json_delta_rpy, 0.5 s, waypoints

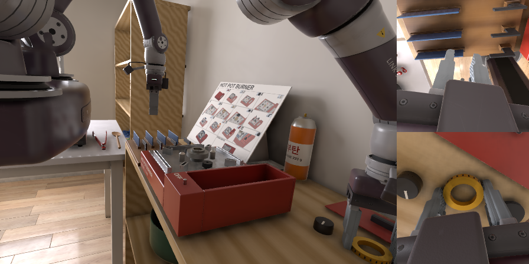R 577 -313 12, 0 0 -100, 64 -77 0, 57. L 351 296 149, -1 0 -100, -27 -96 0, 26. Base. Camera 158 -492 262, 41 88 -22, 91 -41 7

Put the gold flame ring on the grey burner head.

{"right": {"position": {"x": -1.0, "y": 11.3, "z": 54.7}, "rotation": {"roll": 0.0, "pitch": -0.1, "yaw": 0.2}, "grip": 0.50}, "left": {"position": {"x": 0.4, "y": -0.3, "z": 0.0}}, "base": {"forward": 0.1, "left": 0.0, "turn_left": 0.0}}
